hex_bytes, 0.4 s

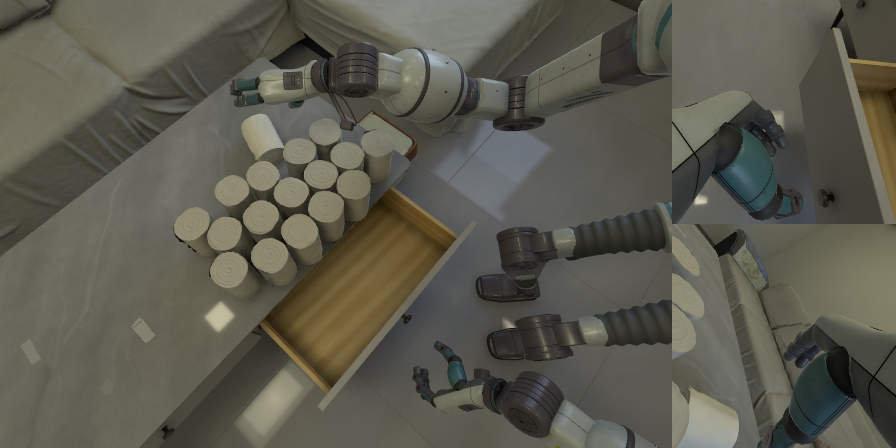R -187 638 583, -48 76 44, -88 -42 -23, 110, tips 22 -7 153, 30 123 155, 6 123 154. L 196 915 16, -24 70 68, 52 -50 70, 60, tips 21 -17 153, 30 -98 154, 6 -98 154. Camera 1317, -3 92 39, 100 4 0

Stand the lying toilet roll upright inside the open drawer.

8DE83C946A1892B5731358008008008008008008008008008008008008008008007EC800800800800800800800800800
